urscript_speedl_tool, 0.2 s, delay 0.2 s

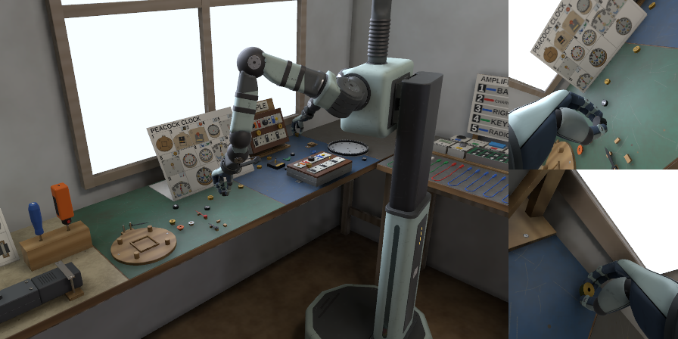R 211 774 2233, -1 100 0, -68 -1 74, 14, tips 11 25 104, 21 53 105, 5 52 104, -9 34 52. L -118 691 1398, 0 100 0, 68 0 -73, 11, tips 13 -27 104, 19 -49 105, 5 -51 105, -8 -36 47. Base. Camera 800, -1 40 92, 100 2 0

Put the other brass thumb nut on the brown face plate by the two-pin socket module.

speedl(in_tool([0.002, -0.003, -0.161, 0.00, 0.00, 0.00]), a=5) # right
rq_move(255) # right
set_thumb([-0.003, -0.030, 0.011]) # right
set_index([0.003, 0.021, 0.005]) # right
set_middle([0.001, 0.018, 0.006]) # right
set_ring([0.000, 0.000, -0.006]) # right
speedl(in_tool([0.000, 0.000, 0.000, 0.00, 0.00, 0.00]), a=5) # left
rq_move(255) # left
set_thumb([0.000, 0.000, 0.000]) # left
set_index([0.000, 0.000, 0.000]) # left
set_middle([0.000, 0.000, 0.000]) # left
set_ring([0.000, 0.000, 0.000]) # left
set_base([0.000, 0.000, 0.00])
